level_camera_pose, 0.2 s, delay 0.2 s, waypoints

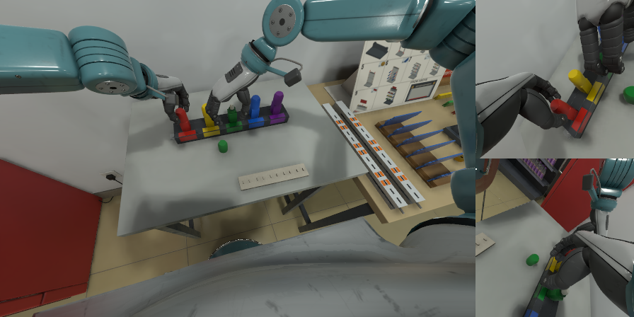R -19 317 308, 0 100 0, -98 0 -22, 47, tips 15 16 125, 23 78 125, 7 78 125. L -165 329 337, -1 100 0, -16 0 -99, 34, tips 15 -22 125, 24 -71 126, 7 -71 126. Base. Camera 423, 0 87 50, 100 0 0
R495579327500600500402500478047t500500500i500500500m500500500 L459582334499600500484500401034t500500500i500500500m500500500 B500500500

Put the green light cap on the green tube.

R489591319500600500403500476046i501499500 L459582334500600500483500401034t499501500i500501500
